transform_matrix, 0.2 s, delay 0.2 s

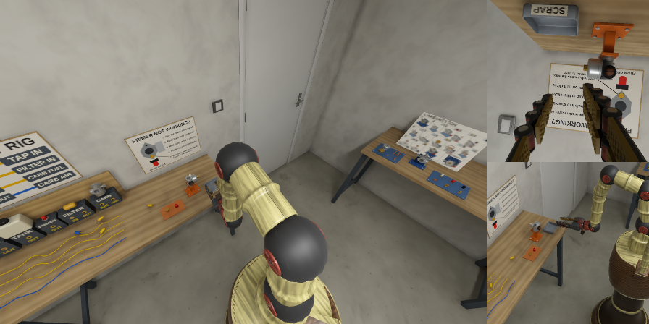R 625 -64 1036, 96 -11 -27, 8 99 -13, 42. Base. Camera 42 143 1841, 57 -42 -71, -59 -81 0
matrix: -0.277 0.076 0.958 0.625 -0.107 0.988 -0.109 -0.064 -0.955 -0.133 -0.266 1.036; gripper: 0.042
base: 0.000 0.000 0.000

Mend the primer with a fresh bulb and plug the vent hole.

matrix: -0.040 0.022 0.999 0.670 -0.019 1.000 -0.023 -0.014 -0.999 -0.020 -0.040 1.011
